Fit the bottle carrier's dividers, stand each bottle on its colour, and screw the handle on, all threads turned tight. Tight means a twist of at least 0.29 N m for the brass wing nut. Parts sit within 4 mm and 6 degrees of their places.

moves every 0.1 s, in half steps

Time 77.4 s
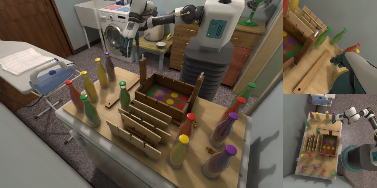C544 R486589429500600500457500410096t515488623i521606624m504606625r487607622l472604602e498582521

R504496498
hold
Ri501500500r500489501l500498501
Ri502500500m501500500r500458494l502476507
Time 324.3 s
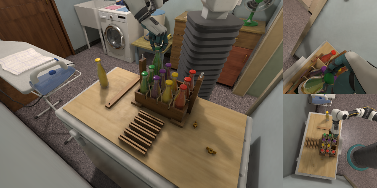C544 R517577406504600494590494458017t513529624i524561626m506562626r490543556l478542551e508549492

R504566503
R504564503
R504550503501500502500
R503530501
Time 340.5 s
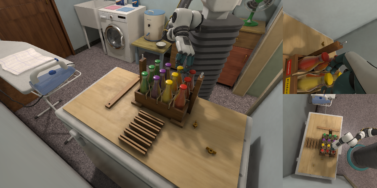C544 R543592389475595482534491406037t515521624i524573626m506573625r490540566l479538559e547590486

R503460501
R501442502
R503438501t500496500i500503500m500503500
R503450501
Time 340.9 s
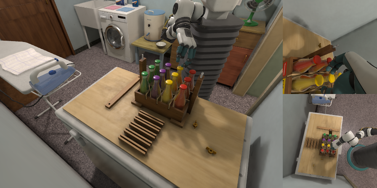C544 R543583389475595482534491406038t515520624i524574626m506573625r490540566l479538559e544587482

R503468501t500497500
hold
hold
hold
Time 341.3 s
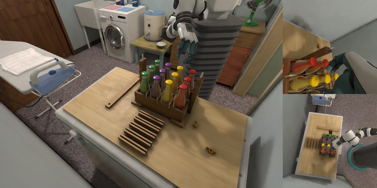C544 R543579389475595482534491406043t515518624i524576626m506576625r490540566l479538559e544586480

B502497498
B510487491
R500498500 B519473482
B525463475
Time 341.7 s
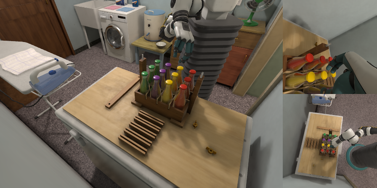C544 R536578389474595482532491406043t515518624i524576626m506576625r490540566l479538559e537585478

B527460473
R494502496500500500500 B526463475
B518474483
B508489493
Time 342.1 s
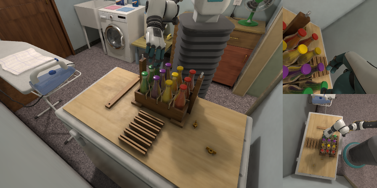C544 R508581383474595485525492403043t515518624i524576626m506576625r490540566l479538559e520586474

hold
hold
hold
hold
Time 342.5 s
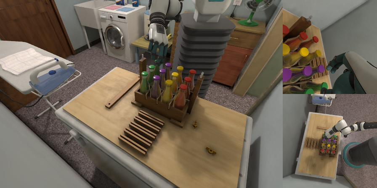C544 R513578385473595484525491404043t515518624i524576626m506576625r490540566l479538559e521586474

hold
hold
hold
hold
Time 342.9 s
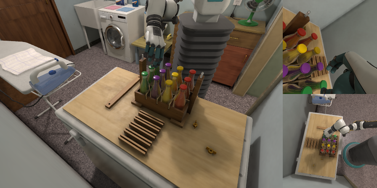C544 R509580384473595485525491403043t515518624i524576626m506576625r490540566l479538559e520586474

hold
hold
R488502497503496501500
R471508489504492500500
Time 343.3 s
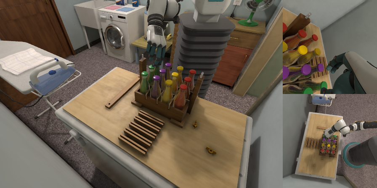C544 R510579384473595485526492404043t515518624i524576626m506576625r490540566l479538559e519585474

R448514478508486503500
R429522471511478504500
R415538478513470500500
R410552492513468499500
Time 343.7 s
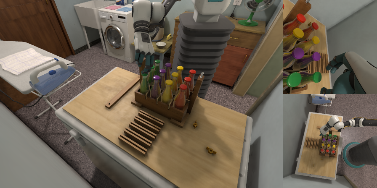C544 R496585379474596488540500408043t515518624i524576626m506576625r490540566l479538559e510578473

R413566512513466494500
R425576529512466492500
R437582545510466489500
R450584554511468486500
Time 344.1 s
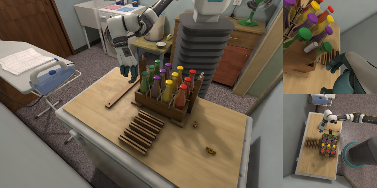C544 R480601383482598492561504421043t515518624i524576626m506576625r490540566l479538559e501570477

R465584563510466484500
R479584567510466484500
R487578566510470484500
R491574560509474487500
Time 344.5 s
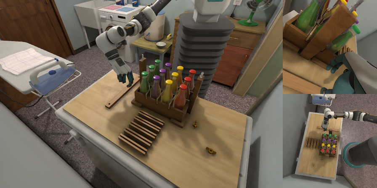C544 R474619397495600497577502437043t515518624i524576626m506576625r490540566l479538559e499568478

R497556541506482490500
R501534522504490494500
R502514510
hold
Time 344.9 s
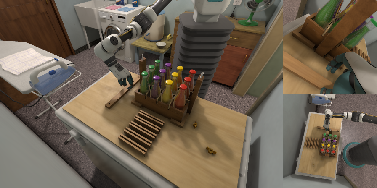C544 R473628402501600499583499444043t515518624i524576626m506576625r490540566l479538559e500568475

hold
hold
R499502503501500502500
R496510502
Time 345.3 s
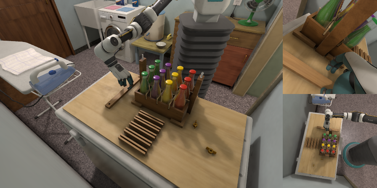C544 R473629403500600500583500444043t515518624i524576626m506576625r490540566l479538559e500569475

R498522501
R500528500
R501526502
R503518501501500502500t500506500i500494500m500495500
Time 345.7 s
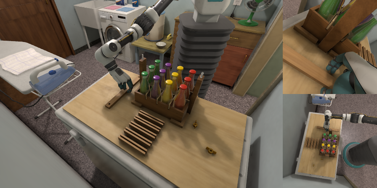C544 R472635402500600500583500444043t515518624i524576626m506576625r490540566l479538559e503568471

R504510503
Ri500494500m500495500
R502498504t500504500i500493500m500495500
Rt500504500i500494500m500495500
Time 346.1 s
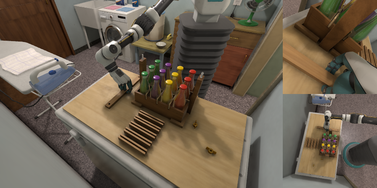C544 R472636402499600500583501444030t515524624i524568626m506569625r490540566l479538559e503569469

Rt500504500i500498499m500495500
Rt500499500i500500499m500495500
Rt500504499i500496499m500499499l500501500
Rt501509498i499493499m500497499r500500498l500501499
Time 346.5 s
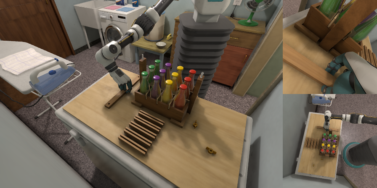C544 R472636402499600500583501444028t515523624i524567625m507567625r490540566l479539559e503568469

Rt501515497i499491499m500496498r500500497l501500497
Ri499492498l501500497
Rt501514497i499492498m499495498r500500497
Rr500500497l501501497
